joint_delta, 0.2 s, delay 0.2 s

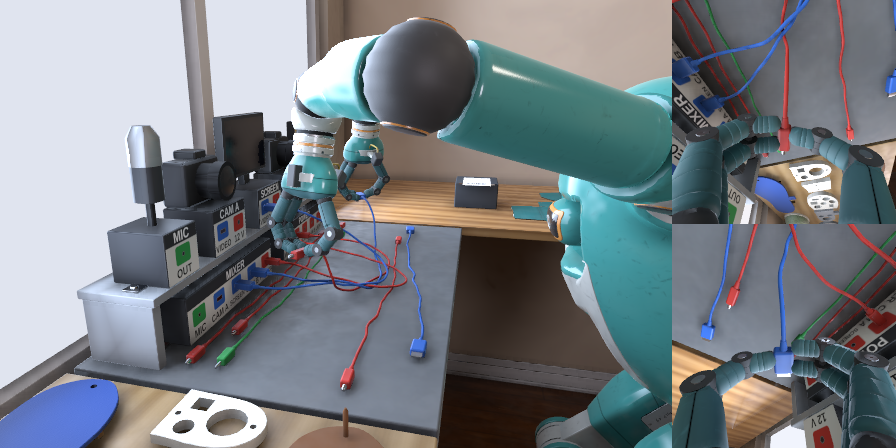R joints 131 69 -94 102 98 -86 21, 547 -218 103, 11 -15 -98, 80 61 -1, 14, tips 0 -16 129, 12 15 130, -12 14 131. L joints 128 65 -87 100 97 -92 39, 541 189 107, 8 17 -98, -92 39 -1, 7, tips 0 13 129, 12 -11 130, -12 -11 130. Torso joints 358. Base. Camera 308 833 346, 26 -93 -27, -96 -27 -1

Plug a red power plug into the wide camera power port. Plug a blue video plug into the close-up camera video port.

R517489513507507506379486t500520485i500482489m500482489 L505500526511494502341493t500480485i500518488m500518489 B500500500
